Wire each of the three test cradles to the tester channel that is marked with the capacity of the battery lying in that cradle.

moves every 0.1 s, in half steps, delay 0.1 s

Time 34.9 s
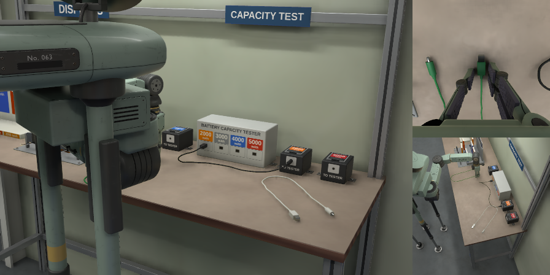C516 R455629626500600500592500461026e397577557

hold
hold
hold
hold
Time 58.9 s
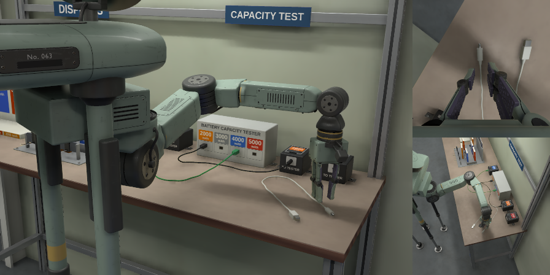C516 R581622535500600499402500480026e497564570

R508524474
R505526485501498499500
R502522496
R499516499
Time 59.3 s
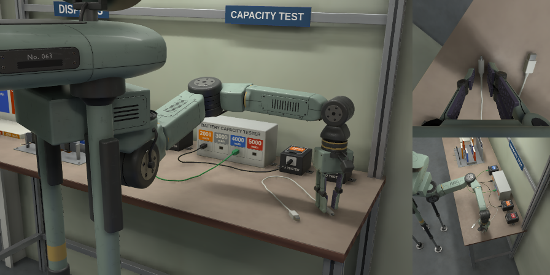C516 R583626530500600500403500477026e501566569

R500508500
hold
hold
R500500500500500500474
hold
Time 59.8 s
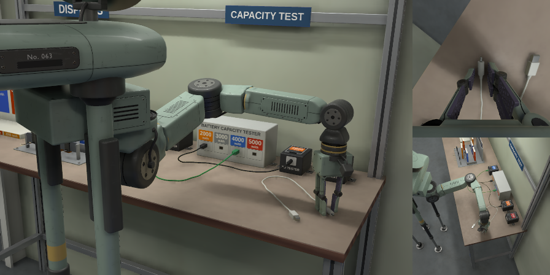C516 R582629530500600500403500477026e501567569

hold
hold
hold
hold
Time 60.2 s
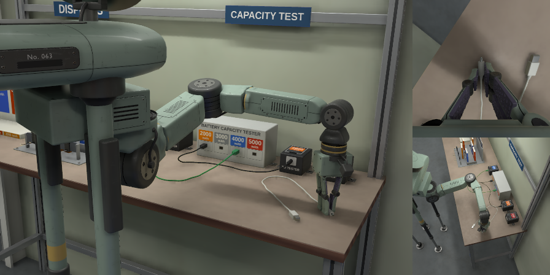C516 R582629530500600500403500477011e501567569

hold
hold
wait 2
R500492500500496500500
R500482500502490496500
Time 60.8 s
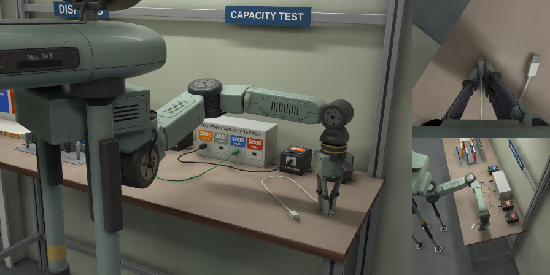C516 R582629530500600500403500477011e501567569

R499466501503480492500
R498456504505472488500
R500458508505466488500
R502468511505464485500
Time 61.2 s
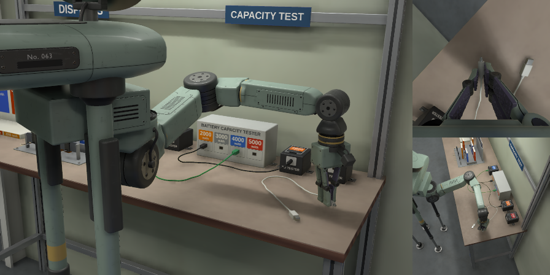C516 R582621531507600504408508462011e498562569

R502476514504464483500
R500480518504466483500
R502486523501464483500
R502490523501464483500
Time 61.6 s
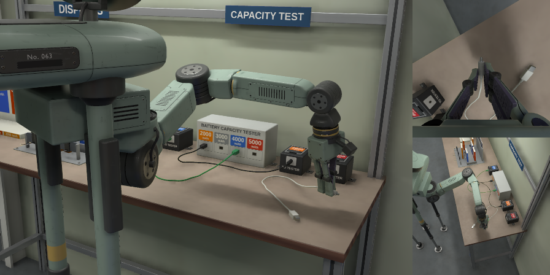C516 R583616534517598509423519440011e493557570

R503492524500464482500e474500510
R504494523500466482500e478524517
R504496526498466480500e478528517
R504498526498466480500e477514513
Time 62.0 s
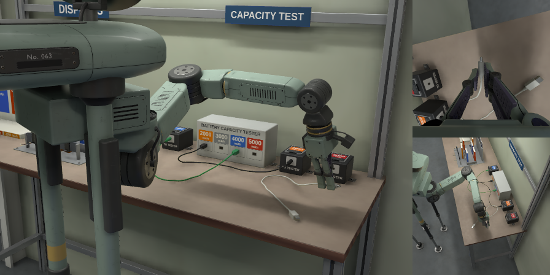C516 R583615539527595514444527422011e488558572

R503496527497466479500
R502496526497466479500
R502496526497468479500
R503496524494468478500
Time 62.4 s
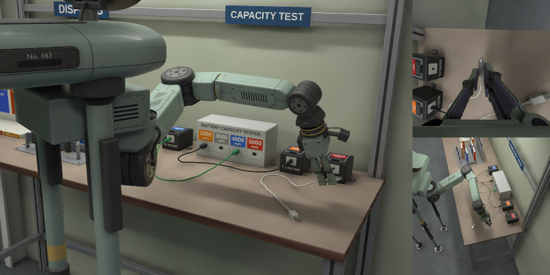C516 R584614545537591520470532410011e482560575

R504496526493468477500
R504498526493468477500
R504498526493470477500
R503498527491470475500
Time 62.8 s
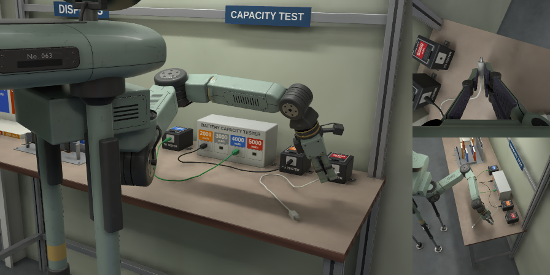C516 R585613550546585525497530405011e477561577

R503496527490470477500
R503496524489470475500
R504496526489472475500
R504498526487472474500
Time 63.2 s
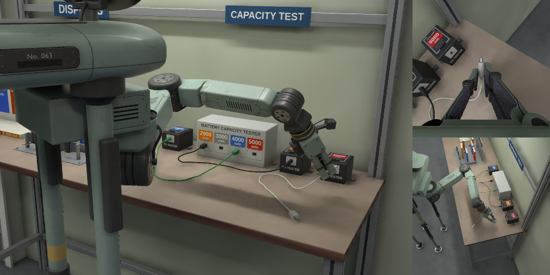C516 R586612556555578530523521405011e473565579

R503498527487472474500
R503496524489476475500
R502496520490480477500
R502498517491484481500
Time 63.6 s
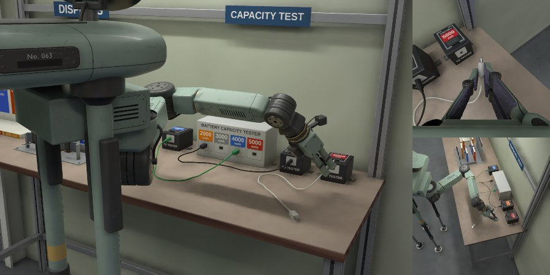C516 R587612561562570534543506410011e468571581

R501500513494488487500
R501500507496492493500
R500500503497496497500
hold
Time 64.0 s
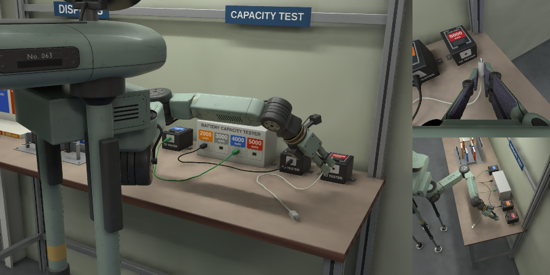C516 R587612563566566536550498413011e466576581

hold
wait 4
R501500501497498503500
R503502503493496507500
R505504506485492511500
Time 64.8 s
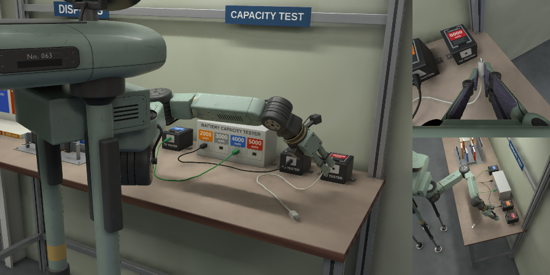C516 R587612563564568535551497414011e466576581

R505506509479488516500
R505508509475486520500
R508508509473484521500
R508508509475484523500
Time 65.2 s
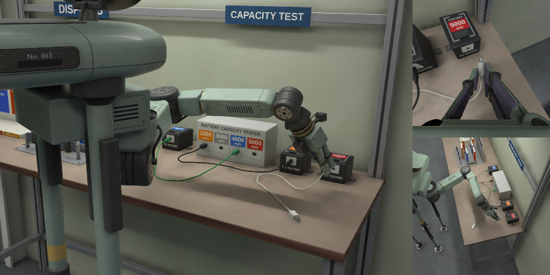C516 R588613565552580529559490420011e471575581

R508508509476484524500
R507510510476482524500
R508510512476480524500
R508510512479480524500
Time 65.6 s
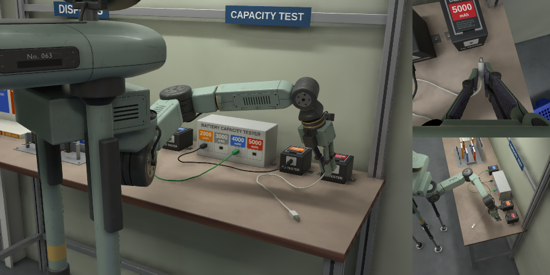C516 R590615567534592519571488430011e481573578

R508510512480480526500
R508512512482480527500
R509510510483480526500
R509508510485482522500
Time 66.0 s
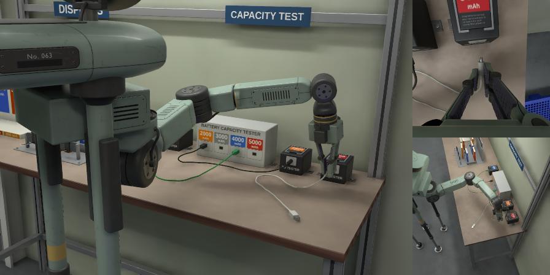C516 R591617570513599508582493443011e493572574

R508508512489486518500
R508506515494492514500
R508504515497494508500
R510502520
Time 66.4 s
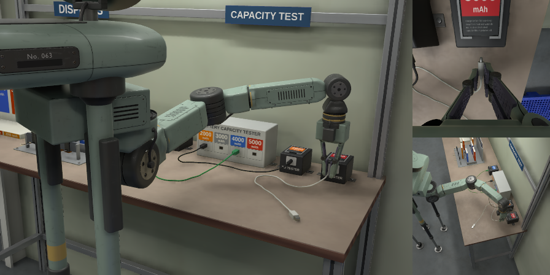C516 R593619572501600501587500450011e503572569

R514500528
R517500528
R517500528
R514500528
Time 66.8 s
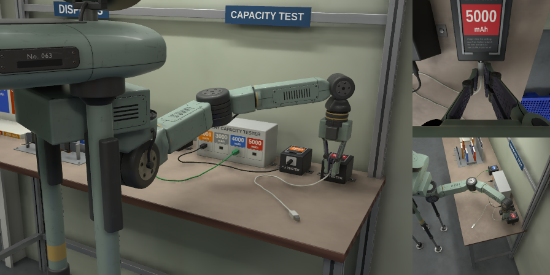C516 R596619577499600500587501451011e507572567

R514500528
R512500522
R512500522
hold
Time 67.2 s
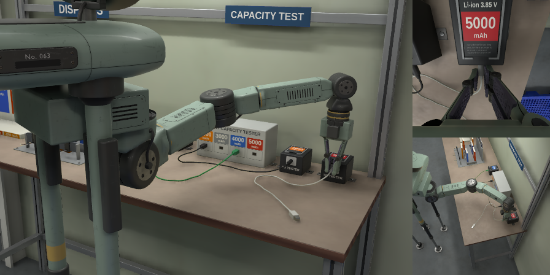C516 R596619578498600498587501451011e510573565

hold
R505500509
R500500500
R499500499
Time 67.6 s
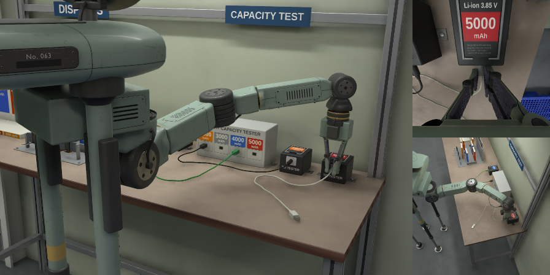C516 R597619578499600499587501451011e510572565

hold
hold
R499498501500500500515
hold
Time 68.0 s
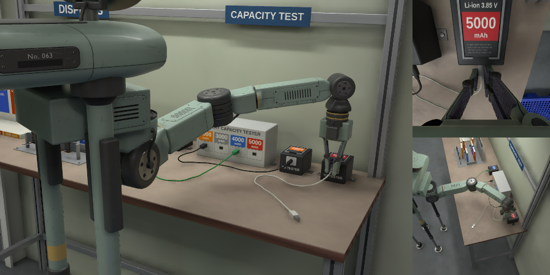C516 R596619578500600500587500451011e508572566

R500498500
hold
hold
hold
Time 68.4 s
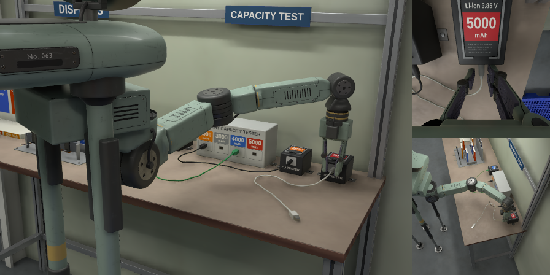C516 R596619578500600500587500451026e508572566

R497492494503500497504
R492484485509500495500
R487474477515502492500
R482470471518506487500
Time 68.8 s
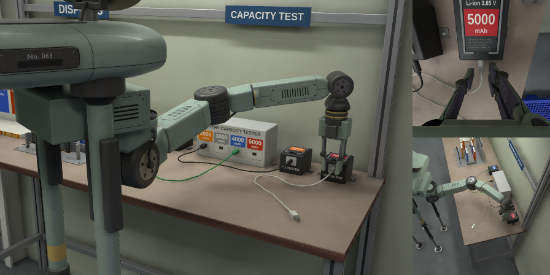C516 R595617576502600505587500451030e506571568

R478472469519516483500
R476480470518524481500
R477488472516528482500
R479494476516530482500
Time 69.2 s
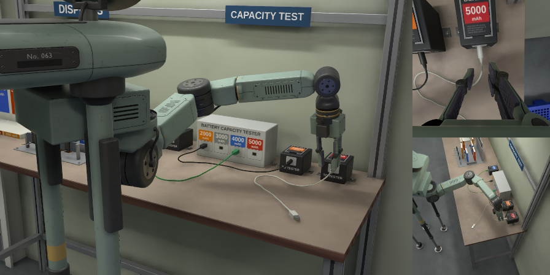C516 R591612570517597517580497440030e494567573

R480498478516532485500
R478498479516532485500
R478498479516530485500
R478498479519530485500
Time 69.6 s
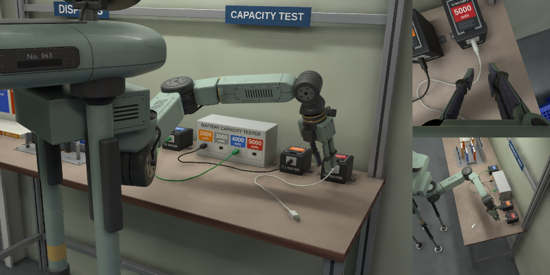C516 R586611565533591524564497423030e482567577

R481500479520528487500
R481500479523528487500e456514510
R480500481523528487500e456510508
R478500479523528487500e454506506
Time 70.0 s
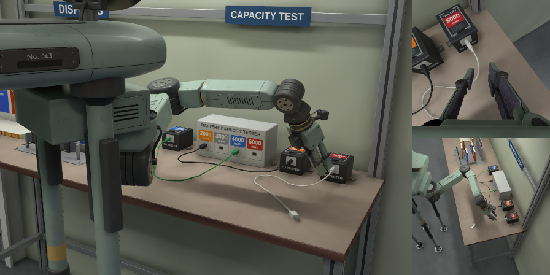C516 R582611560548583529546505412030e472568579

R478500479525526489500
R480500478527524489500
R480500478527526491500
R480500478527526494500
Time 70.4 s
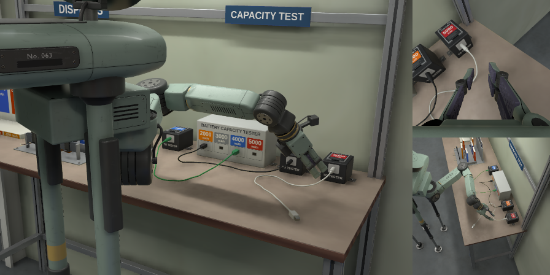C516 R578610557559573534532517407030e463569580

R477502478527526500500
R477502478528526504500
R477502475525528510500
R477502475522526515500
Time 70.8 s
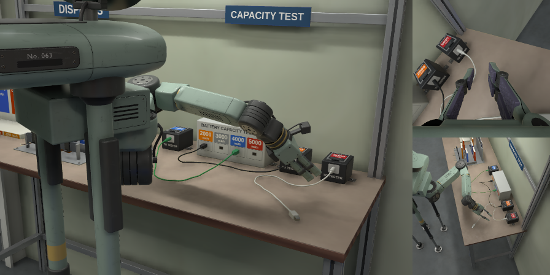C516 R573611551567565535512538408030e457567580

R479504476519526521500
R481504476516526526500
R483504478513524529500
R484502479510524529500e510482493
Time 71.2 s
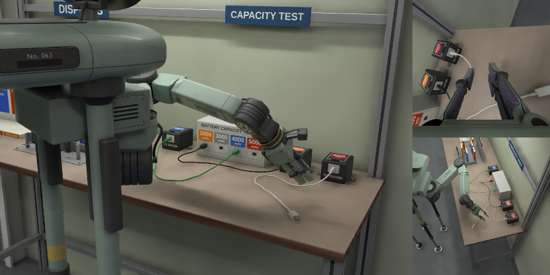C516 R568611546563571532487550414030e456560578

R484504482506524530500e513508502
R484504482504524531500e515504502
R484504482504526529500e514486495
R484504479504526529500e517484495
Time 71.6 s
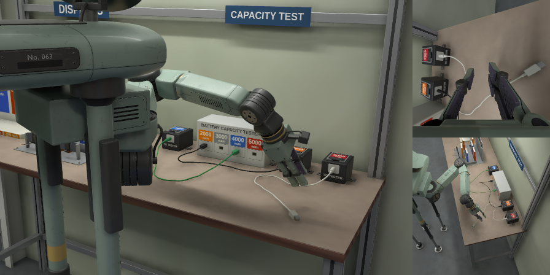C516 R565612542551582526462549421030e458558577

R484506479501526528500e520488495
R484506482501528528500
R485504484501528528500
R485504481500528527500
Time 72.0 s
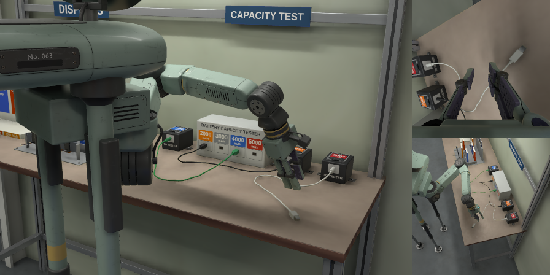C516 R561613538538591518438540433030e462555576

R485506481499528525500
R485508484496530525500
R485510484496530525500
R488512487495530524500
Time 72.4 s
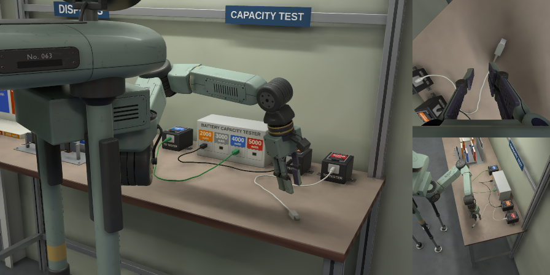C516 R558614534523597510418525448030e467555576

R491516487495528524500
R491520490493528525500
R496522493492524521500
R500522497493518517500
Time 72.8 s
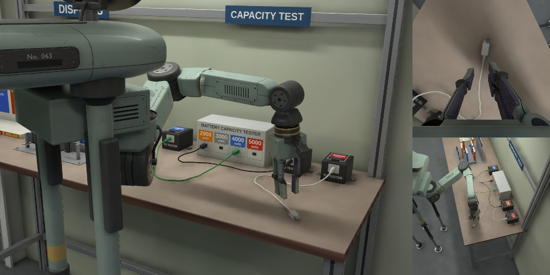C516 R556618532507600503406508466030e473557576

R500516500497512511500
R500510500498508507500
R500504500
R500502500
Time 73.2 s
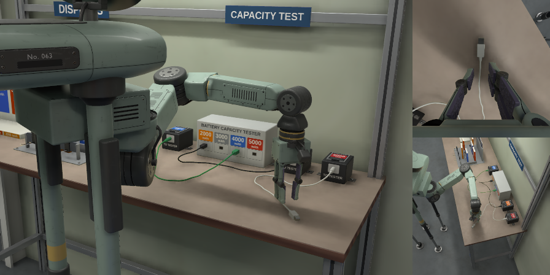C516 R556621532500600500404500474030e477560576

hold
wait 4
R503502492500502500500
R507506483
R510514472500504500500
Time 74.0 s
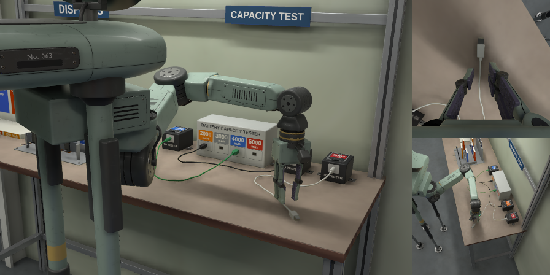C516 R556621531500600500403500474030e478560576

R512520465
R508524474500502500500
R505524485
R502520496
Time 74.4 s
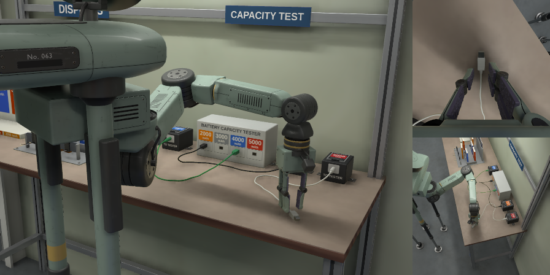C516 R558625525500600500403500476030e483561575

R501516499
R500508500
hold
R500500500500500500470
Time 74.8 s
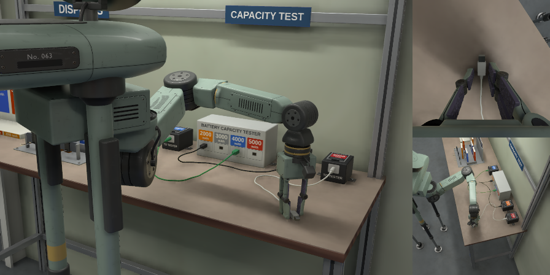C516 R558629524500600500403500476030e484563575

hold
hold
hold
hold
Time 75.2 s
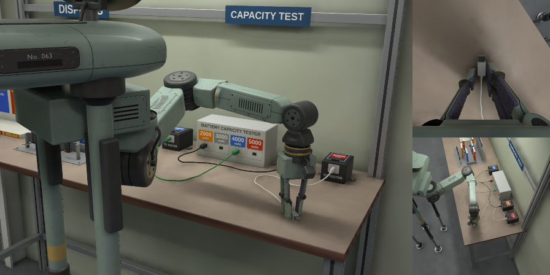C516 R558629524500600500403500476017e484563575

hold
hold
hold
R500492500501496499500
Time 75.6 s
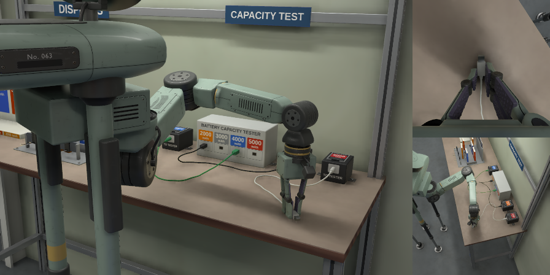C516 R558629524500600500403500476015e484563575

R499482501504490496500
R497468503507482493500
R496458504509474492500
R494460514510468491500e485476495
